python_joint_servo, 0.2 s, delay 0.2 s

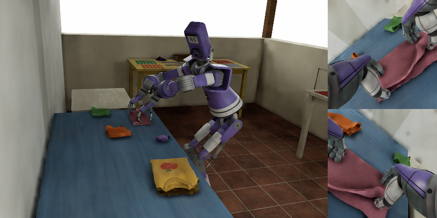R joints 90 35 -71 104 38 -80 62, 553 -81 822, -8 0 -100, 100 5 -8, 49, tips 15 14 124, 21 78 126, 4 78 125, -13 79 121. L joints 125 36 -117 112 49 -61 89, 521 87 823, -8 1 -100, -99 5 8, 50, tips 15 -14 124, 21 -80 126, 4 -79 125, -13 -80 121. Torso joints 373. Base. Camera 946 1940 1560, -27 -91 -32, -96 27 5
right.servo_j([1.577, 0.605, -1.246, 1.815, 0.665, -1.403, 1.087])
right.gripper.move(0.049)
right.move_thumb(0.015, 0.014, 0.124)
right.move_index(0.021, 0.078, 0.126)
right.move_middle(0.004, 0.078, 0.125)
right.move_ring(-0.013, 0.079, 0.121)
left.servo_j([2.184, 0.626, -2.037, 1.952, 0.852, -1.070, 1.557])
left.gripper.move(0.050)
left.move_thumb(0.015, -0.014, 0.124)
left.move_index(0.021, -0.080, 0.126)
left.move_middle(0.004, -0.079, 0.125)
left.move_ring(-0.013, -0.080, 0.121)
torso.move(0.373)
base.move(0.000, 0.000, 0.000)

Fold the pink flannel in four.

right.servo_j([1.585, 0.582, -1.241, 1.754, 0.674, -1.383, 1.057])
right.gripper.move(0.052)
right.move_thumb(0.015, 0.015, 0.124)
right.move_index(0.021, 0.083, 0.125)
right.move_middle(0.004, 0.082, 0.126)
left.servo_j([2.178, 0.614, -2.033, 1.912, 0.870, -1.052, 1.531])
left.gripper.move(0.053)
left.move_index(0.022, -0.082, 0.126)
left.move_middle(0.004, -0.082, 0.125)
left.move_ring(-0.013, -0.079, 0.121)
